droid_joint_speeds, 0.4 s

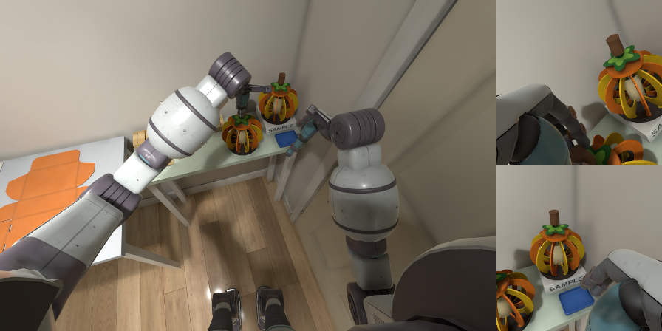R joints 10 13 1 133 15 -93 49, 536 -196 212, 12 46 -88, 88 -46 -12, 119, tips 21 -14 152, 30 130 154, 6 130 155. L joints 48 18 -47 105 15 -91 44, 685 -15 207, 0 2 -100, -100 9 0, 17, tips 22 -39 153, 34 -77 154, 9 -77 153. Torso joints 555. Base. Camera 112 -4 759, 51 -3 -86, -6 -100 0

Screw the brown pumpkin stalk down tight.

[0.01, 0.00, 0.00, 0.01, 0.00, 0.00, 0.00, 0.00, 0.000, 0.000, 0.000, 0.000, 0.000, 0.000, 0.000, 0.000, 0.000, 0.21, 0.28, -0.05, -0.22, 1.33, 0.67, -1.71, 0.98, 0.000, 0.000, 0.000, 0.000, 0.000, 0.000, 0.000, 0.000, 0.000, -0.002, 0.000, 0.000, 0.000]
